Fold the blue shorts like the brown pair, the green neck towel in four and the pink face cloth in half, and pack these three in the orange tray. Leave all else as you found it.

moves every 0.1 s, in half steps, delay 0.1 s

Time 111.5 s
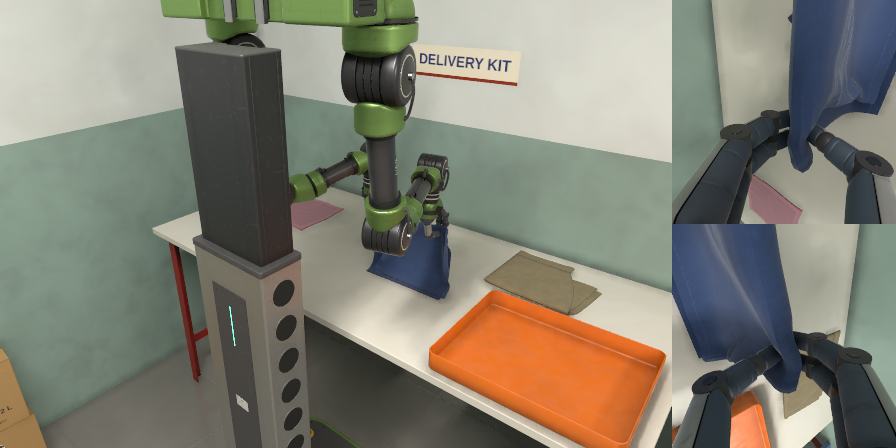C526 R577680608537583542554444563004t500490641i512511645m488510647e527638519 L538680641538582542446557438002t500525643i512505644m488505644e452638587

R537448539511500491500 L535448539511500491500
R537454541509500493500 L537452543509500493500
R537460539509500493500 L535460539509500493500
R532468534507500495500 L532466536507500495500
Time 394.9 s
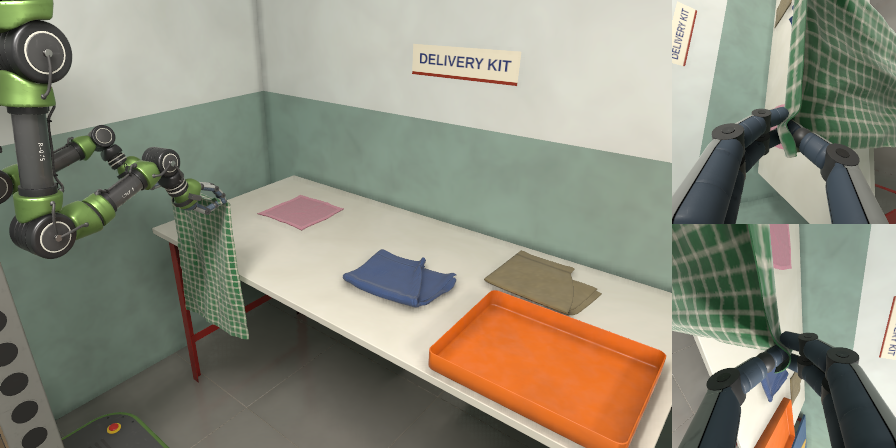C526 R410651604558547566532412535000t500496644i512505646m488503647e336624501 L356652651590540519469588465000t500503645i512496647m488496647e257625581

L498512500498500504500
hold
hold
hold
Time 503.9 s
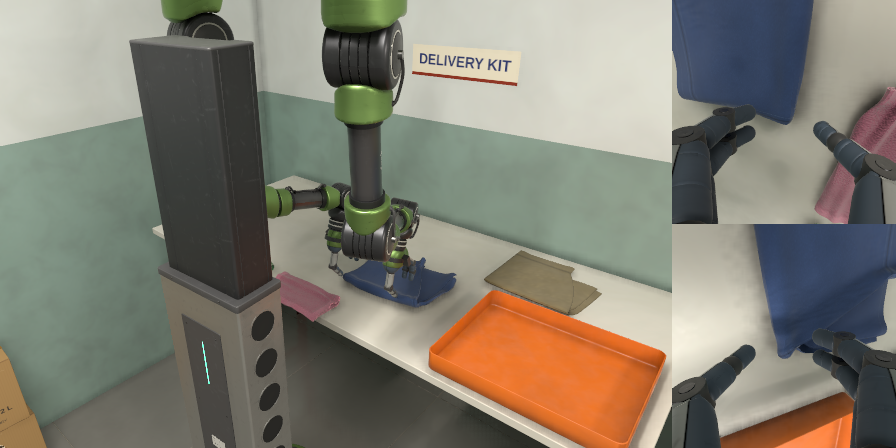C526 R545707571521594527559466573056t500463646i512536646m488536646e513625491 L506707602521594527441534427057t500538645i512464646m488464646e432625555

hold
hold
hold
hold
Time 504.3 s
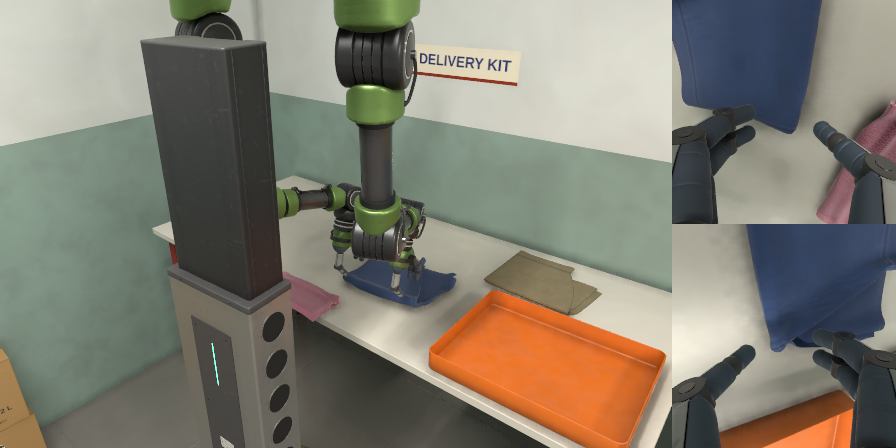C526 R547706571521594527558466574056t500463646i512536646m488536646e518625490 L508707602521594527442534426057t500538645i512464646m488464646e436626553

hold
hold
hold
hold
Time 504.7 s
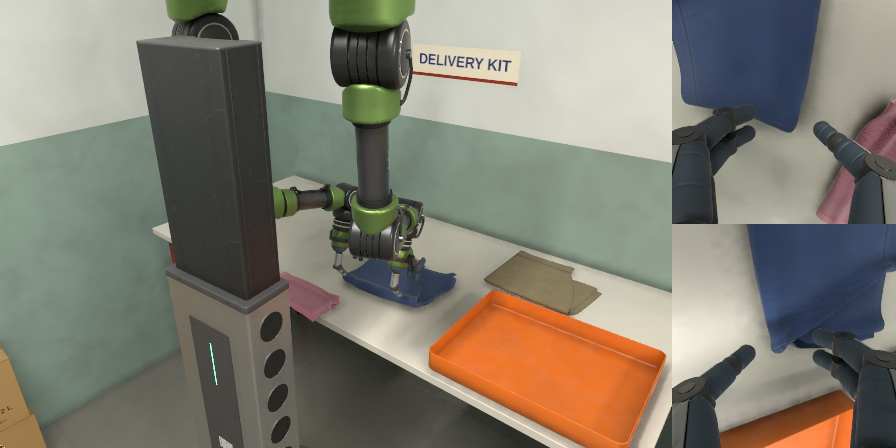C526 R547706571521594527558466574056t500463646i512536646m488536646e518625490 L508707602521594527442534426057t500538645i512464646m488464646e437625554

hold
hold
R496502503 L496504503
R495510507 L497508508
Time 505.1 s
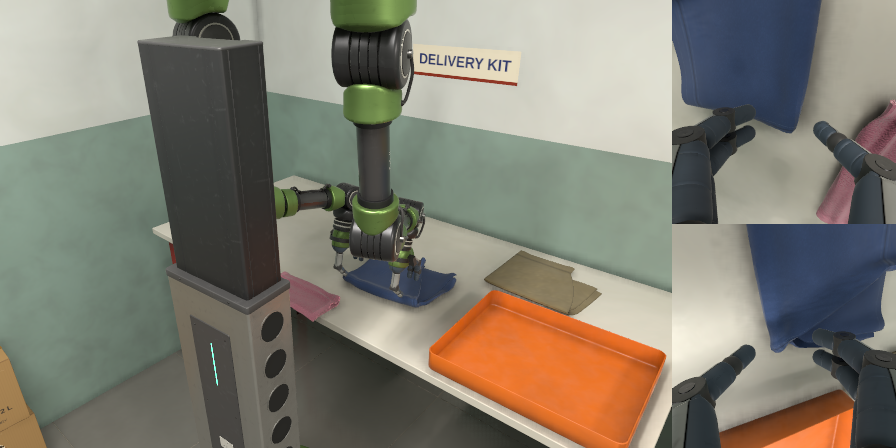C526 R547706571521594527558466574056t500463646i512536646m488536646e518625490 L508707602521594527442534426057t500538645i512464646m488464646e437625554

R494518513 L496518514
R494526517 L496524518
R492534517500502500500 L494536517
R492542517 L494542517
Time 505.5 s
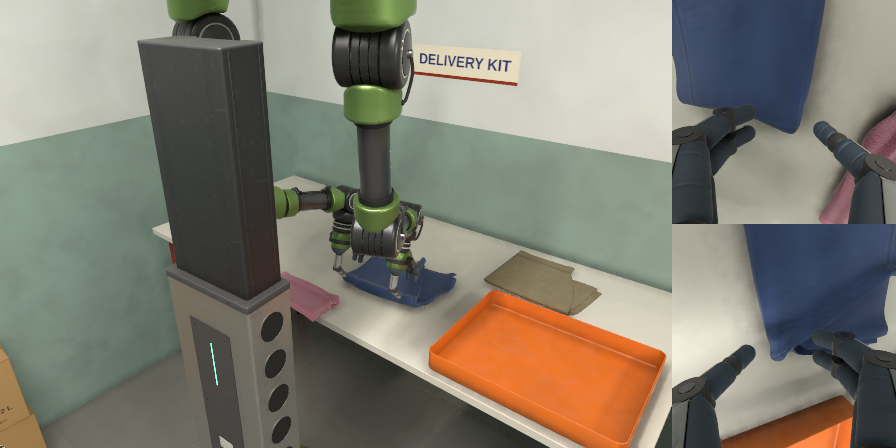C526 R546710574521594527558466574056t500463646i512536646m488536646e519625493 L507710605521594527442534426057t500538645i512464646m488464646e438625555

R493544511 L495542511
R495540505 L497538506
R498530500 L498532500
R498522498 L500524498
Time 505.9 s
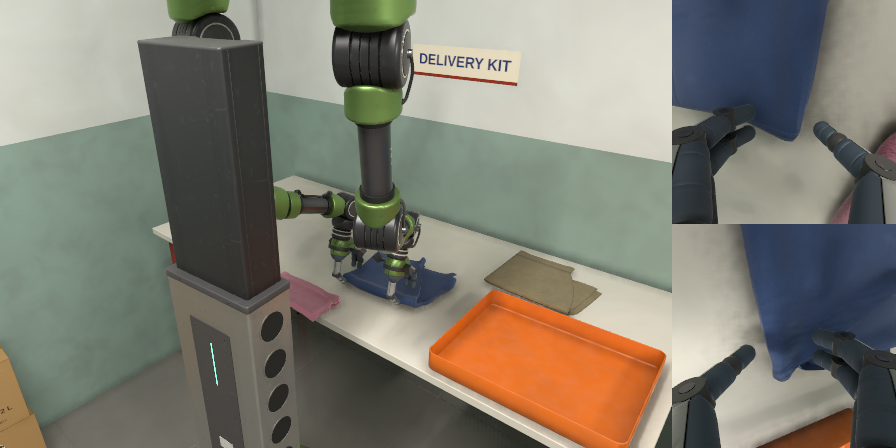C526 R545717576521594527559466573056t500463646i512536646m488536646e520624498 L506717607521594527442534426057t500538645i512464646m488464646e440625557

R498512498 L500514498
hold
hold
hold
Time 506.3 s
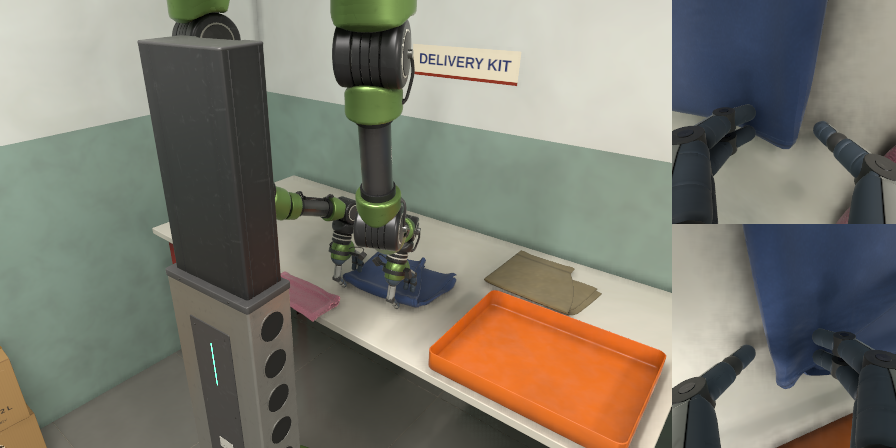C526 R545719576521594527559466573056t500463646i512536646m488536646e520624499 L507720607521594527442534426057t500538645i512464646m488464646e442624558

R502502500 L500502498
R504506501 L504504499
R504508501 L506506499
R504510499 L506506499
hold
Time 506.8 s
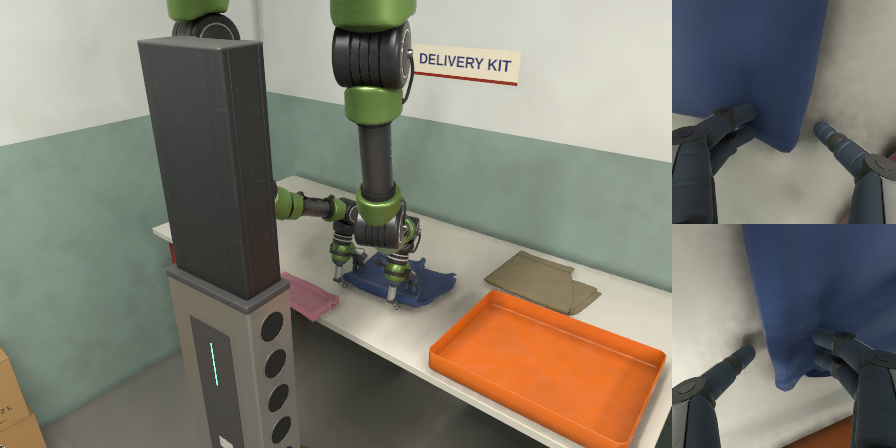C526 R546721576521594527559466573056t500463646i512536646m488536646e521624500 L507721607521594527442534426057t500538645i512464646m488464646e443624559

hold
L500500498t500499501
hold
hold
R502502500t500502500i500498500m500498500 L504500501t500497500i500502500m500502500
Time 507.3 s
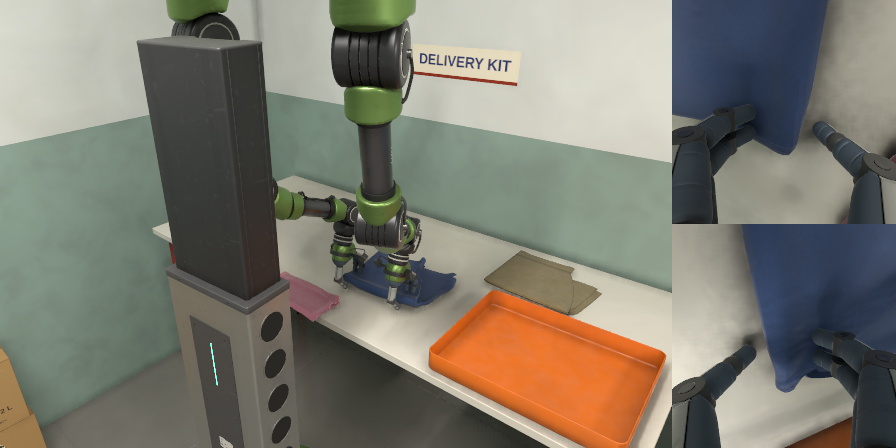C526 R546721576521594527559466573055t500464645i512536646m488536646e521623501 L507721607521594527442534426055t500537645i512464646m488464646e443624559

R504502502t500505500i500495500m500495500 L504502502t500495500i500505500m500505500
R505504505 L505502505t500495500
R505502507t500505500i500495500m500495500 L503502504t500495500i500505500m500505500
R503502504t500505500i500496500m500495500 L501502504t500495500i500505500m500505500
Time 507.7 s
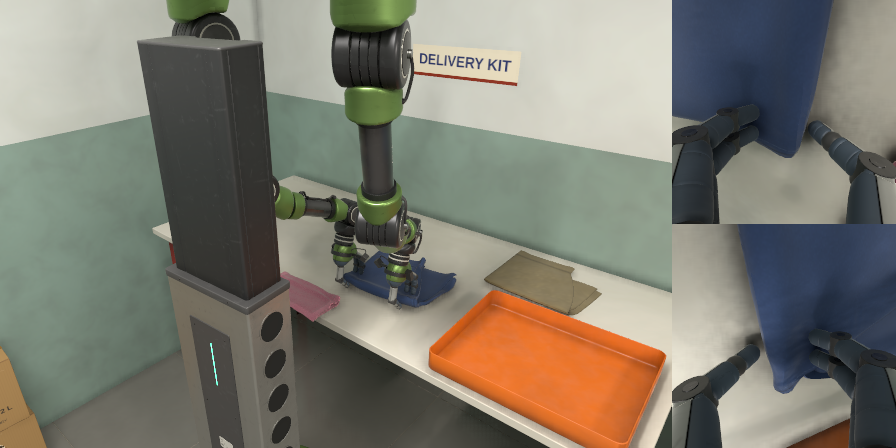C526 R547721576521594527559466573047t500468645i512532646m488532646e521623501 L508721607521594527442534426047t500532645i512468647m488468646e444624560

R501502504t500505500i500496500 L501502504t500495500i500505500m500505500
R502502502t500505500i500496500m500496500 L501502504t500495500i500505500m500505500
R503502504t500505500i500496500m500496500 L503500504t500495500i500505500m500505500
R503500504t500504500i500496500m500496500 L504500502t500495500i500505500m500505500
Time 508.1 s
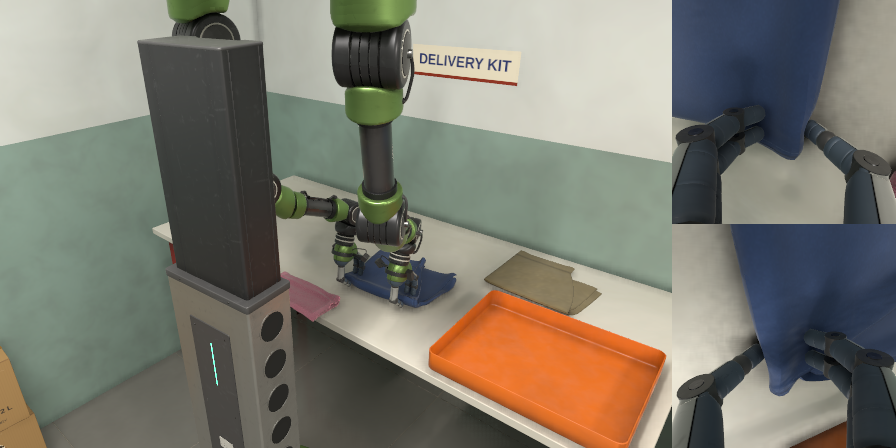C526 R547722577521594527559466573036t500474645i512527646m488527646e522623503 L509722608521594527442534426036t500526645i512474646m488474646e445623561

R503500504t500504500i500496500m500496500 L504500502t500495500i500505500m500505500
R503500504t500504500i500496500m500496500 L504502502t500495500i500505500m500505500
R503500504t500504500i500496500m500496500 L503502504t500495500i500505500m500505500
R503500504t500504500i500496500m500496500 L503502504t500495500i500505500m500505500
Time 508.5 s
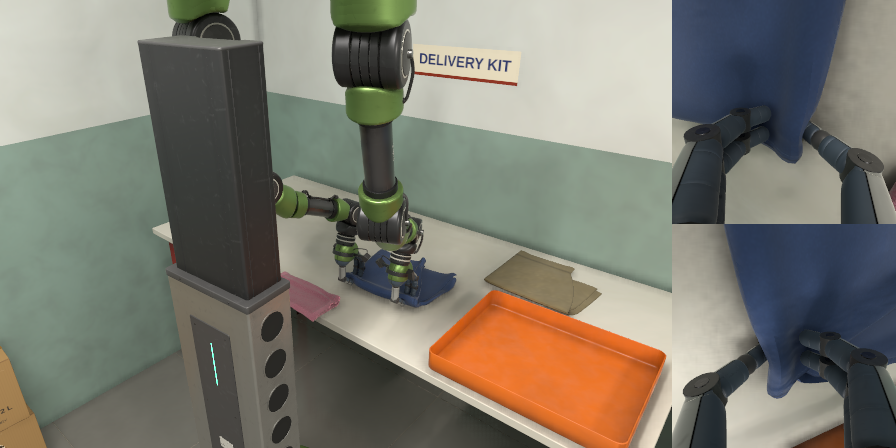C526 R548722578521594527559466573027t500479645i512523646m488523646e522623504 L510722609521594527442534426024t500521645i512480647m488479646e446623561

R503500504t500504500i500496500m500496500 L501500504t500495500i500505500m500505500
R504502502t500505500i500496500m500496500 L502500502t500495500i500505500m500505500
R504502502t500505500i500496500m500496500 L503500504t500495500i500505500m500505500
R504502502t500505500i500496500m500496500 L503502504t500495500i500505500m500505500
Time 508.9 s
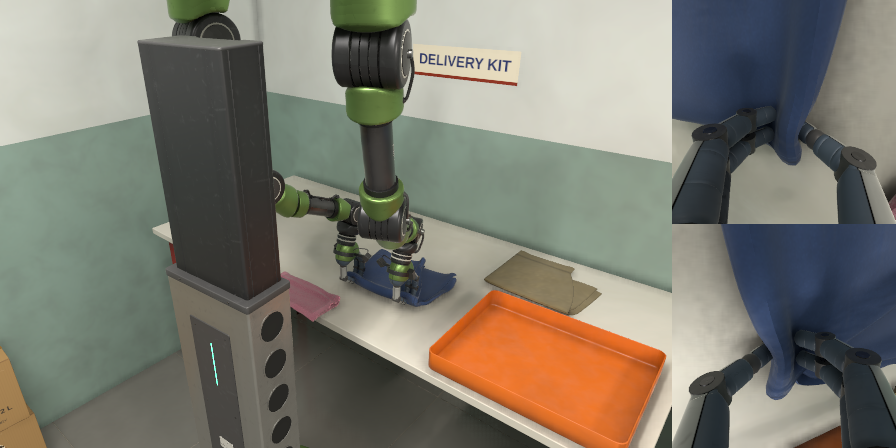C526 R549722579521594527559466573018t500483645i512518646m488519646e523622505 L510722610521594527442534426014t500516646i512485647m488484647e447623562

R503500504t500505500i500496500m500496500 L503502504t500494500i500506500m500506500
Rt500505500i500496500m500495500 Lt500494500i500506500m500506500
Rt500506500i500496500m500495500 Lt500498499i500507499m500507499
Rt500506500i500495500m500494500 Li500508499m500508499
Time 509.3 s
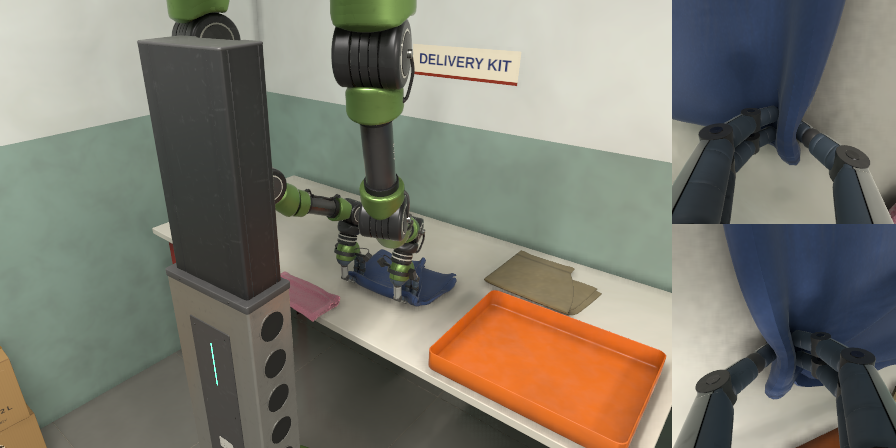C526 R549723580521594527559466573012t500487646i512515647m488516647e523622506 L511723610521594527442534426009t500513647i512487648m488487648e448622563

Rt500502499i500495500m500494499 Li500504499m500509499
Ri500494500m500493499
Ri500493500m500492499 Lt500491497i500508497m500507497
Ri500493499 Lt500481491i500516493m500515492
Ri500492499m500492499 Lt500472485i500523489m500522488
Rt500503499i500491498m500497498 Lt500472484i500524487m500524487
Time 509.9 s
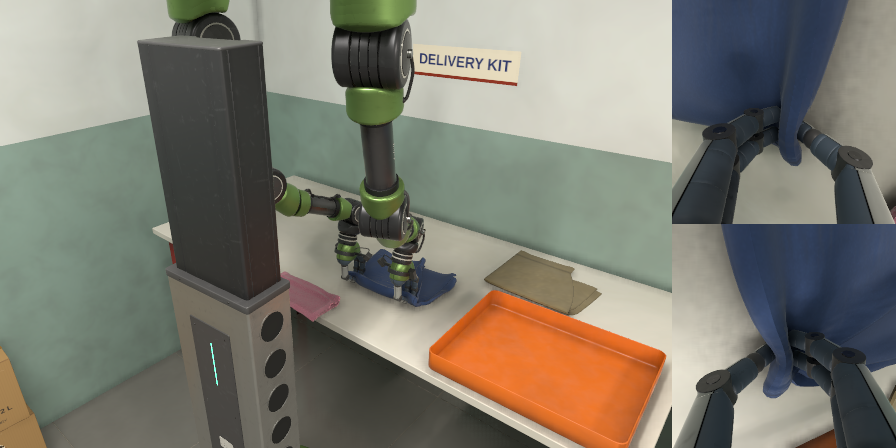C526 R550722580521594527559466573009t500486647i512511648m488512648e523622507 L511722611522594527442535426006t500513646i512490648m488490648e448622563

Ri500496498m500495498 Lm500523488
Rt500514494i500488495m500488495 Li500524488
R498500498t500524488i500481490m500480491 L496504498
R500494498500500498500t500530483i500476487m500476488 L496498498
R500486498 L496490498500502500500
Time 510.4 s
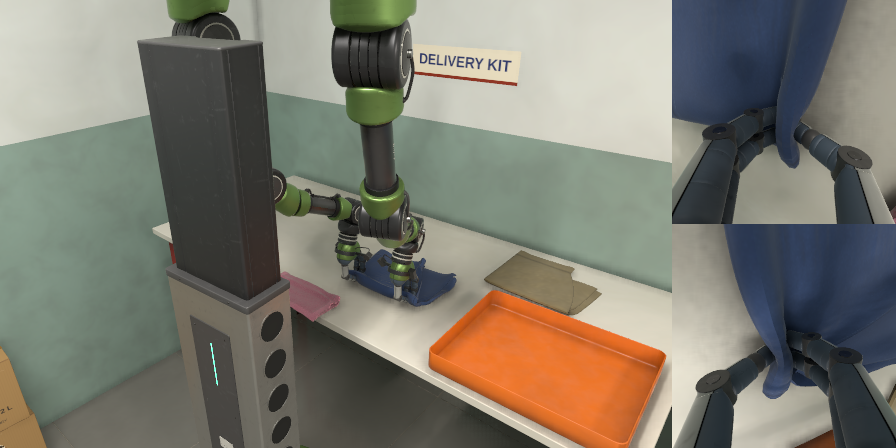C526 R550722580521594527559465573004t500487646i512508647m488509647e523622507 L511722611522594527442535426004t500511644i512490647m488491647e448622563

R502474498502500498500t500528484 L496478499502502498500
R502464500504500497500 L498466502504500497500
R504452502507500495500 L501452504504500497500
R505444505507500493500t500527485 L503444506507500495500
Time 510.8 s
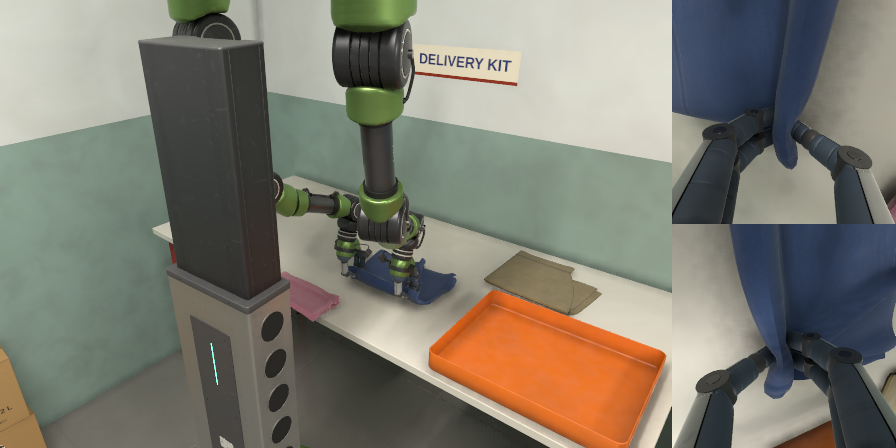C526 R550718580523593528558464573003t500488645i512507647m488509647e522623504 L511718611523593529442537427003t500511644i512490647m488491647e446623562

R507440507507500493500 L507440509509500493500t500475486
R509440511509500493500 L507440509509500493500
R510442513509500493500 L510440513509500493500
R512442516509500493500 L510440513509500493500
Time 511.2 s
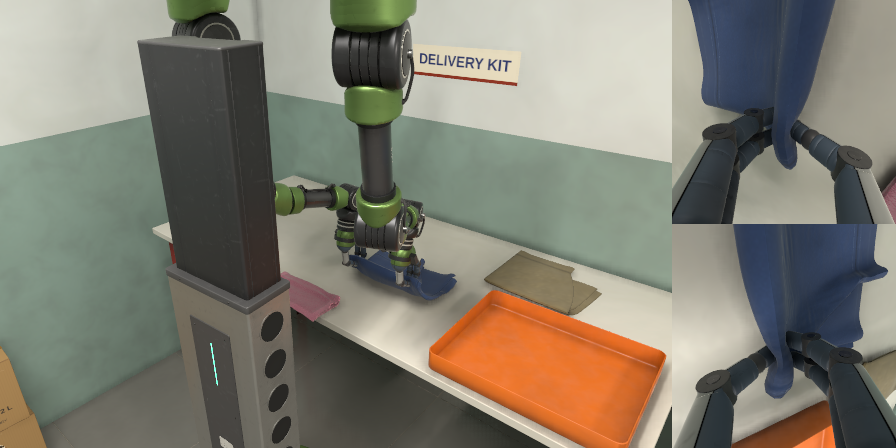C526 R551708582526591533557458571003t500488645i512507647m488509647e521624499 L513708613526591533444542429003t500511644i512490647m488491647e442624558

R514442516509500491500 L512442516509500491500
R514444516509500491500 L514444518511500491500
R514450516509500491500 L514450518511500493500
R512456516509500493500 L512456516509500493500
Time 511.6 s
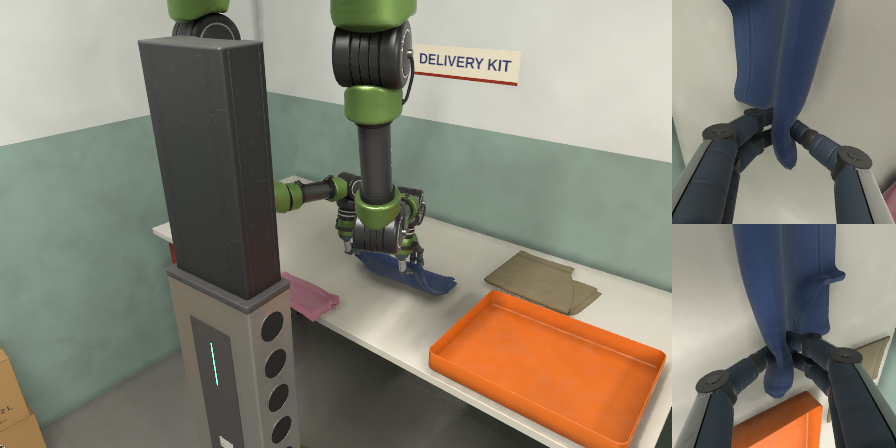C526 R554699585530588537555452568003t500488645i512507647m488509647e520625496 L515699616531587538446548431003t500511644i512490647m488491647e439625557

R510466513507500495500 L511466511507500495500
R509474509506500497500 L507474509
R505484505 L503484504504500499500
R502492500502500498500 L502490502502500498500
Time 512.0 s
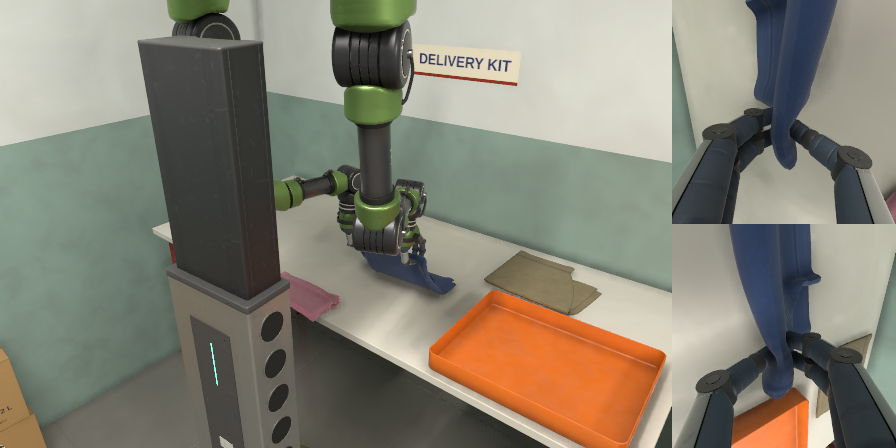C526 R556693588533585541553448566003t500488645i512507647m488509647e519625495 L517693619533585541447552433003t500510644i512490647m488491647e439625556

hold
hold
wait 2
R502490502500500498500 L501492504502500498500
R505482509502500496500 L503484508
